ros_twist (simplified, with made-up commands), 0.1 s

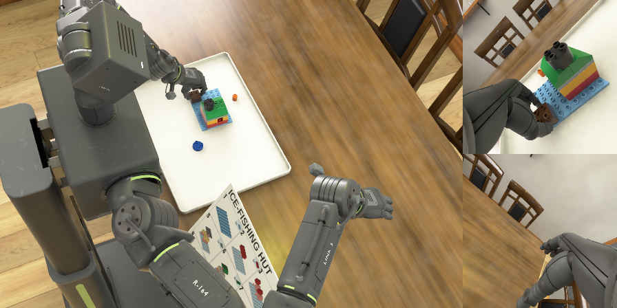R 489 -297 1196, 0 0 -100, 100 0 0, 81, tips 13 -10 103, 18 89 104, 3 90 105, -11 90 102, -24 88 86. L 356 347 792, 1 0 -100, -100 1 -1, 16, tips 12 -19 104, 12 -57 105, 6 -38 53, -9 -36 47, -18 -35 43. Base. Camera 21 -676 2377, 20 44 -88, 93 -36 3

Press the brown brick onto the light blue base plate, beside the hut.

right_twist: {linear: {x: 0.000, y: 0.000, z: 0.000}, angular: {x: 0.00, y: 0.00, z: 0.00}}
right_gripper: {position: 0.081}
right_thumb: {thumb_x: 0.000, thumb_y: 0.000, thumb_z: 0.000}
right_index: {index_x: 0.000, index_y: 0.000, index_z: 0.000}
right_middle: {middle_x: 0.000, middle_y: 0.000, middle_z: 0.000}
right_ring: {ring_x: 0.000, ring_y: 0.000, ring_z: 0.000}
right_little: {little_x: 0.000, little_y: 0.000, little_z: 0.000}
left_twist: {linear: {x: 0.000, y: -0.001, z: -0.016}, angular: {x: 0.00, y: 0.00, z: 0.00}}
left_gripper: {position: 0.001}
left_thumb: {thumb_x: 0.000, thumb_y: 0.000, thumb_z: 0.000}
left_index: {index_x: 0.000, index_y: 0.000, index_z: 0.000}
left_middle: {middle_x: 0.000, middle_y: 0.000, middle_z: 0.000}
left_ring: {ring_x: 0.000, ring_y: 0.000, ring_z: 0.000}
left_little: {little_x: 0.000, little_y: 0.000, little_z: 0.000}
cmd_vel: {linear: {x: 0.000, y: 0.000}, angular: {z: 0.00}}
